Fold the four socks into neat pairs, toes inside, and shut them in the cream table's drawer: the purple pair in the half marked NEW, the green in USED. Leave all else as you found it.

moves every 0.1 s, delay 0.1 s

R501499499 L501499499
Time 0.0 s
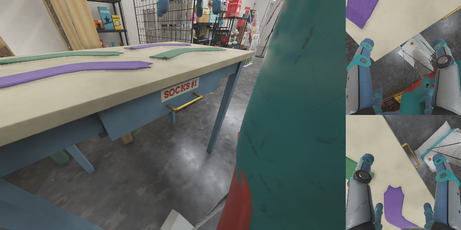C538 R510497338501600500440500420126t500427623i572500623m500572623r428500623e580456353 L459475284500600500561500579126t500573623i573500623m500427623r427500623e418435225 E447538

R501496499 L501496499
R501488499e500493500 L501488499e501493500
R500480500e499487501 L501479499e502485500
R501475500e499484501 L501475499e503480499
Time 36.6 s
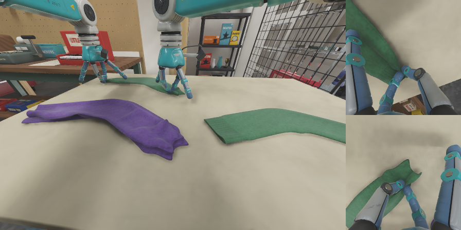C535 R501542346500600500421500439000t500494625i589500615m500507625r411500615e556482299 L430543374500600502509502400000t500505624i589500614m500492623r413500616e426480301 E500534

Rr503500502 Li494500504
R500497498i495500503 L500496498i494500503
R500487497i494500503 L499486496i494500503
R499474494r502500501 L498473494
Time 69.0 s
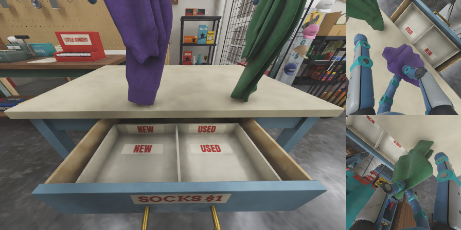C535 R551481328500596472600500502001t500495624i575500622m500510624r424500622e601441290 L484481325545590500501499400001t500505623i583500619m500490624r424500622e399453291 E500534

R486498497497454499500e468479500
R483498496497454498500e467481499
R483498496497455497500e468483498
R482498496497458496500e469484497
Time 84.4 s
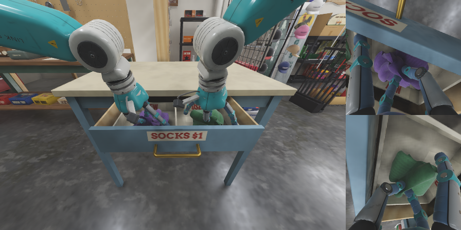C535 R531558325517595527541468586001t500496623i575500622m500510624r424500622e575458300 L481559325517595528459533415001t500505623i583500619m500490624r424500622e404486295 E500534

hold
R500499499
hold
Rt500513492i502500499m500479487r499500499 Lt500487492i503500498m500521487r499500500
Rt500503496i509500495m500489493r491500496 Lt500496496i507500495m500511493r491500496
Rt500492499i512500494m500502498r486500492 Lt500508499i512500491m500498498r485500491
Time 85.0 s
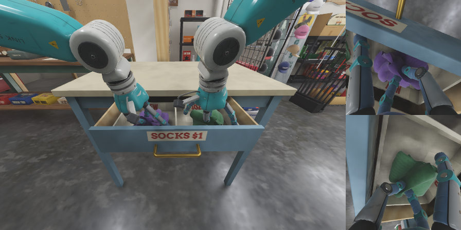C535 R531558325516595527541468586001t500495623i576500622m500510624r424500622e576458300 L481559325517595528459532414001t500505623i583500619m500490624r424500621e404486295 E500534

Rt500487500i519500488m500508499r487500492 Lt500512500m500492499
Rt500487500m500509500r491500493 Lt500512500m500490500r489500492
Rm500508501r493500494 Li505500495r491500493
Rt500497500i503500497m500504500 Lt500503500m500496500
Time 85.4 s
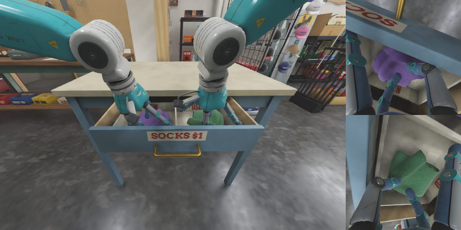C535 R531558325516595527541468586020t500483623i593500612m500516623r413500616e576459300 L481559325517595528459532414018t500516623i594500611m500484623r409500613e404486295 E500534

Ri503500497m500501500 Lm500499500
R500493499t500501500i503500497r495500496 L500493497t500501501i502500498
R500482498i502500498r496500497 L500482497i502500498
R502472497499500500500t500501500 L499473493500502501500i502500498
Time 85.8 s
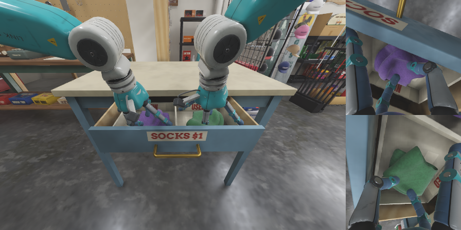C535 R531556325516595527541468586023t500482623i593500611m500518623r409500613e576458300 L481557325517595527459532414022t500518623i593500611m500482623r404500609e404486295 E500534

R506466496497499502500r497500497 L498470487499506503500
R511468496494497504500i502500498r497500497 L497474480498509506500t500499500i502500498
R515475497491496505500i502500498r497500497 L496482474497512508500i502500498
R517479497489496505500i502500498r498500498 L495489471496514510500i502500498
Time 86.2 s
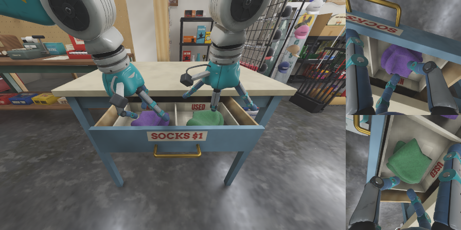C535 R534543324512597521539476589022t500482623i592500612m500518623r408500612e584449298 L480546318513596524449528419023t500518623i592500613m500482623r404500609e403478295 E500534

R517481496489496505500i502500498r498500498e528492490 L495491470496515510500i502500498
R518482496490495505500 L496492467496515509500
R520482497490494505500r498500498 L496493464495514509500
R523484498492494504500t500492500i504500497m500508500 L497496460493511507500i504500497
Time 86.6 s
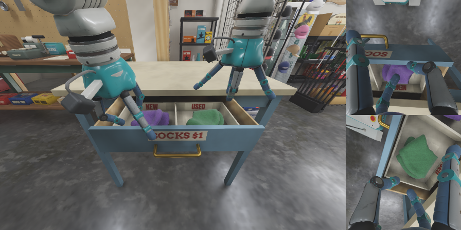C535 R543534322502600504533495594022t500482623i590500614m500518623r409500613e600445292 L477542302503599515427512433022t500518623i590500614m500482623r404500609e405471296 E500534

R527486499496494502500t500483500m500516500 L499502454491506504500
R528489498498493500500t500477500m500523500r496500497 L500512455490501501500
R525491498499493500500i503500497 L500524464492500500500i503500497
R521492500500495499500i503500497 L500533477495500500500i503500497e505525500
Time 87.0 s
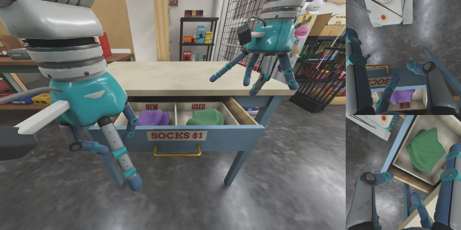C535 R553530322500600500524500597056t500464623i593500611m500534623r409500613e608445288 L477546286500600503423502436022t500518623i593500611m500482623r404500609e407474297 E500534

R515494500500496499500i503500497r497500497 L500537490497500500500i503500497e505524499
R510496499500497500500i502500498r497500497 L500535499i502500498
R507498499500498500500r497500497 L500529502
R505498500r498500498 L500519501
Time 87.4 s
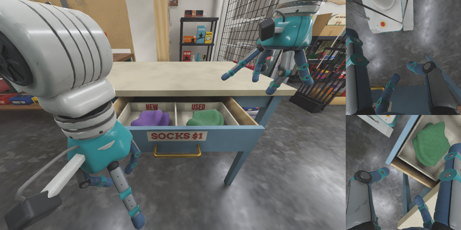C535 R559529322500600500519500598070t500458623i593500612m500542623r407500612e614445284 L477562282500600499423500436022t500518623i592500612m500482623r404500609e409485297 E500534

R502498499i502500498 L500508500i504500496
Ri502500498
Ri502500498r498500498
Rr498500498
Rr498500498 L499498502
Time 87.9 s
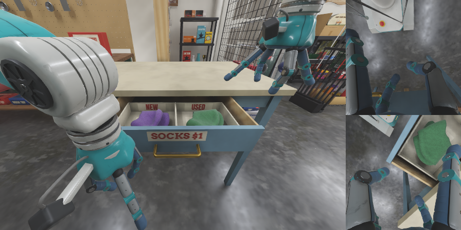C535 R560528322500600500518500598070t500458623i590500613m500542623r409500613e614445284 L477566282500600500423500436022t500518623i592500612m500482623r404500609e410488296 E500534

L499498507
L500498510
L500498510
L500499513501500500500
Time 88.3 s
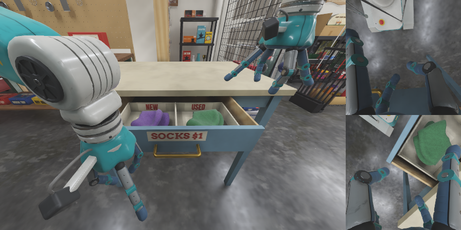C535 R560528322500600500518500598070t500458623i590500614m500542623r410500614e614444284 L477566285500600500423500436022t500518623i592500612m500482623r404500609e409487296 E500534

L500500519503500500500
L500501528504500500500
L500502537505500499500
L500502543506501499500
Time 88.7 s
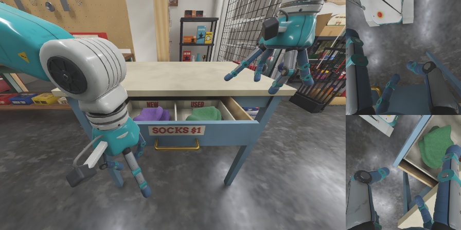C535 R560528322500600500518500598070t500458623i590500614m500542623r410500614e614445284 L477566295500600504423502436022t500518623i592500612m500482623r406500610e409486297 E500534

L500502544507501500500r497500498
L500502545507500500500r497500497
L500502544506500500500r495500496
L500502544506501500500r494500494
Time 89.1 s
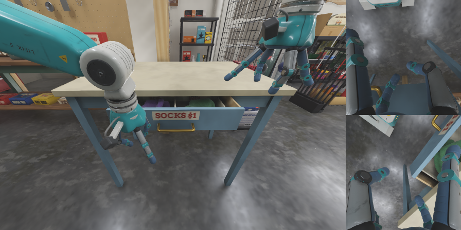C535 R560528322500600500518500598070t500458623i590500614m500542623r410500614e614444284 L477568317500599514424509436022t500518623i592500612m500482623r407500611e411485297 E500534

L500502542507501500500r494500494
L500501538506501500500
L500500532505501500500r494500494
L500500524504500500500
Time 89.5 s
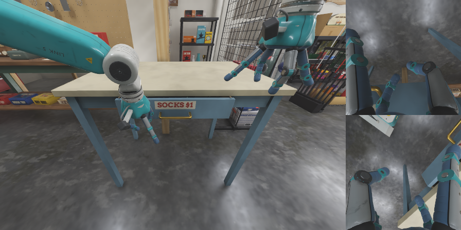C535 R560528322500600500518500598070t500458623i590500614m500542623r410500614e614444284 L477570334500598522424514437022t500518623i592500612m500482623r407500611e415486298 E500534

L500500517503500501500r493500493
L499500510502500501500r493500493
L499499504
Lr493500492
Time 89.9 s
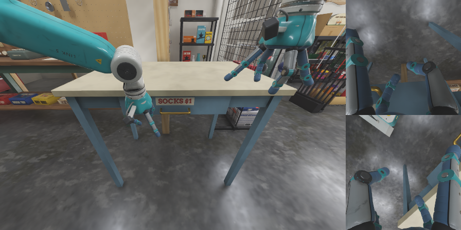C535 R560528322500600500518500598070t500458623i590500614m500542623r410500614e614444284 L477570339500597525424516437022t500518623i592500612m500482623r406500611e417487298 E500534

hold
L500498500500501500500r492500492
Lr492500491
Lr492500491
Lr492500491
L500498502r492500490
L500498503r492500490
L499498504r492500490
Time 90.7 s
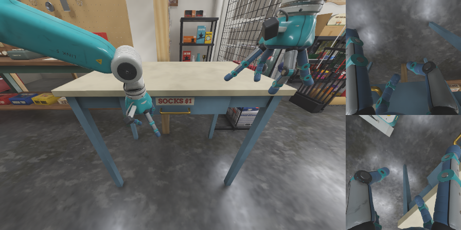C535 R560528322500600500518500598070t500458623i590500614m500542623r410500614e614445284 L477570339500597525424516437022t500518623i592500612m500482623r406500610e417487299 E500534

L499498505r491500489
L500499500500500500500r491500489
L499499499500502500500r490500488
L499499499r491500488
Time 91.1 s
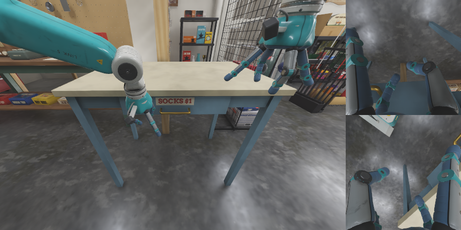C535 R560528322500600500518500598070t500458623i590500614m500542623r410500614e614445284 L477570339500597525425516436022t500518623i592500612m500482623r405500609e417487299 E500534

Lr494500492
Lr494500491
Lr493500490
L499498500r492500489
L499497494500502500500r492500489
L499495486t500505500m500496500r491500488
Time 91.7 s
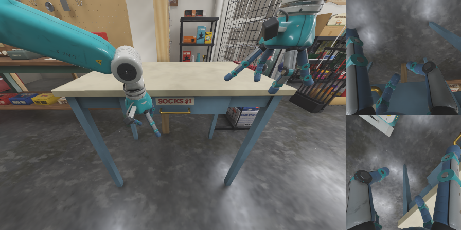C535 R560528322500600500518500598070t500458623i590500614m500542623r410500614e614445284 L477570339500597525424516437022t500518623i592500612m500482623r404500608e416487298 E500534

L500493472t500513500m500488500r494500492
L500492461t500521500m500480500r502500501
L500491455t500520499m500479500r504500504
L500491456m500485500r504500504
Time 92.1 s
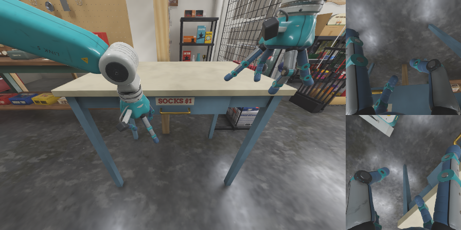C535 R560528322500600500518500598070t500458623i590500614m500542623r410500614e614445284 L477567326501597525423517438049t500532624i592500612m500470623r401500605e411484297 E500534

L501492464t500506500
L500494474
L500496486i502500498r499500499
L500498495
